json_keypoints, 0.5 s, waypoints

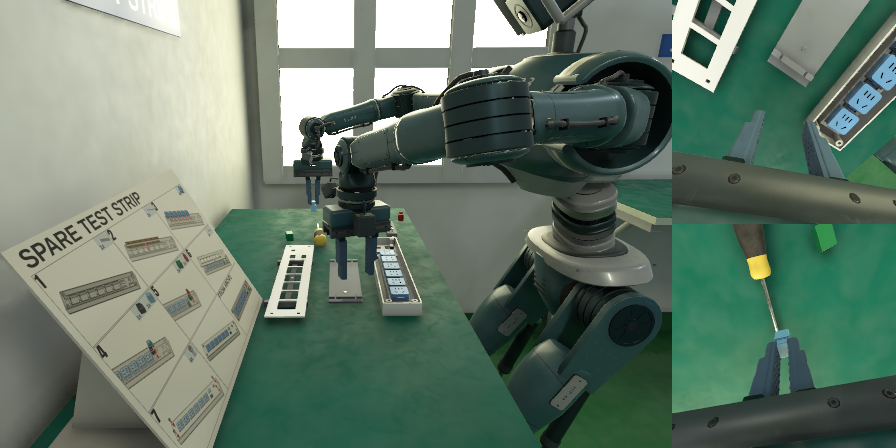R 525 -367 87, 0 0 -100, 100 9 0, 11. L 420 151 87, -1 0 -100, -93 -36 1, 43. Base. Camera 453 887 402, 0 -96 -30, -100 0 0
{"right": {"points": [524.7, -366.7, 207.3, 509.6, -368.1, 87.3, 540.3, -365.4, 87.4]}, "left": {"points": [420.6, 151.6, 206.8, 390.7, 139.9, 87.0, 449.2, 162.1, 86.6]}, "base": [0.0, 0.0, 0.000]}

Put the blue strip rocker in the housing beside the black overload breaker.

{"right": {"points": [402.7, -198.4, 205.6, 392.2, -198.3, 85.6, 412.2, -197.7, 85.5]}, "left": {"points": [420.5, 151.6, 206.9, 390.7, 139.9, 87.1, 449.2, 162.2, 86.7]}}
